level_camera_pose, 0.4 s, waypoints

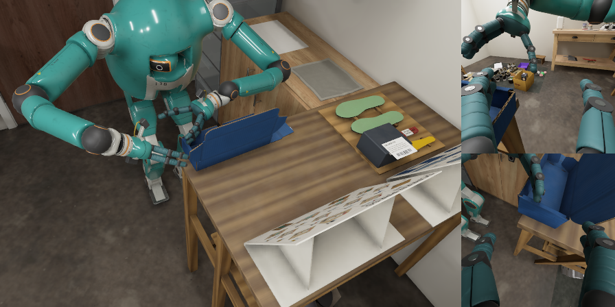R -139 785 691, 65 64 41, 72 -34 -61, 126, tips 0 -75 145, 12 74 147, -12 74 147. L -127 788 812, -72 14 -67, -67 6 74, 126, tips 0 75 146, 12 -74 147, -12 -74 146. Base. Camera 1716, 5 74 67, 100 -7 0
R465696423565564541572466439126t500500500i500500500m500500500 L468697453428514433433506574126t500500500i500500500m500500500 B500500500

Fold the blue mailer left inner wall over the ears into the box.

R473707428580537547551499414126t500499500i500501500 L468702453427518434432497573117i500501500m500508503
